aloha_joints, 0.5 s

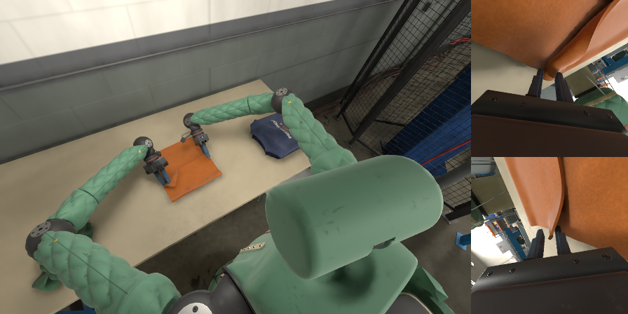R joints 80 28 -111 76 126 -99 -45, 713 -142 836, -80 2 -60, 60 -2 -80, 22. L joints 68 32 -91 83 -67 101 -171, 685 117 838, -74 -7 -67, -44 -70 56, 24. Torso joints 750. Base. Camera 118 198 1828, 42 -39 -82, -58 -81 9
[1.190, 0.559, -1.587, 1.454, -1.173, 1.767, -2.988, 0.22, 1.399, 0.484, -1.945, 1.321, 2.206, -1.724, -0.787, 0.20, 0.750, 0.000, 0.000, 0.000]

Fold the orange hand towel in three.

[1.152, 0.536, -1.505, 1.399, -1.224, 1.841, -2.988, 0.22, 1.406, 0.467, -1.942, 1.281, 2.207, -1.746, -0.801, 0.20, 0.750, 0.000, 0.000, 0.000]
